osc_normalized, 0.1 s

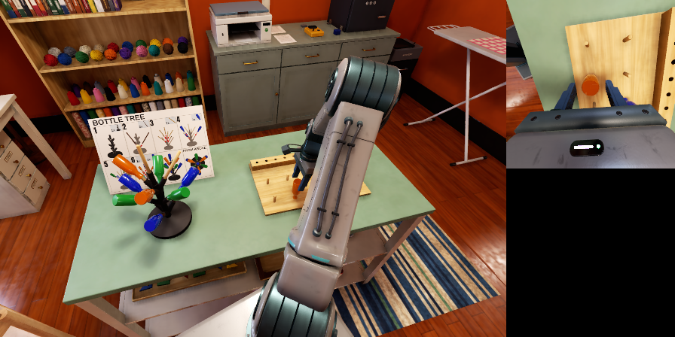R 433 -317 107, 4 17 -98, 96 -29 -1, 56. Base. Head -28 46. Camera -22 112 788, 62 -33 -71, -47 -88 -1

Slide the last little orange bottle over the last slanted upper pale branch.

[0.000, 0.004, -0.046, 0.000, 0.000, 0.000, -0.01, 0.000, 0.000, 0.000, 0.000, 0.000]
